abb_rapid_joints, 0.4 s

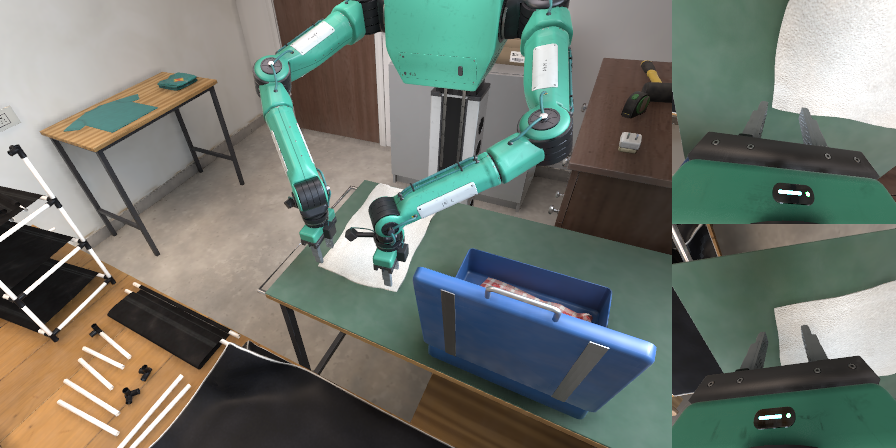R joints 80 18 -113 67 -86 64 -43, 662 -115 816, -6 1 -100, -100 -4 6, 50. L joints 71 17 -99 66 82 -72 -31, 649 84 804, -8 0 -100, -99 -13 8, 47. Torso joints 718. Base. Camera 1295 409 1610, -61 -45 -65, -51 85 -11
T_ROB_R: MoveAbsJ [79.8,18.0,-113.5,67.1,-85.8,63.6,-42.8], vmax, fine, tool0;
T_ROB_R: g_MoveTo 49.8;
T_ROB_L: MoveAbsJ [71.0,16.9,-99.3,66.1,82.4,-72.1,-31.1], vmax, fine, tool0;
T_ROB_L: g_MoveTo 47.3;
Set_torso [718.1];
Set_base [0.0,0.0,0.0];

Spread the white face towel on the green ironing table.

T_ROB_L: MoveAbsJ [70.7,16.0,-99.1,63.7,82.3,-71.6,-33.9], vmax, fine, tool0;
Set_base [0.0,0.1,0.0];
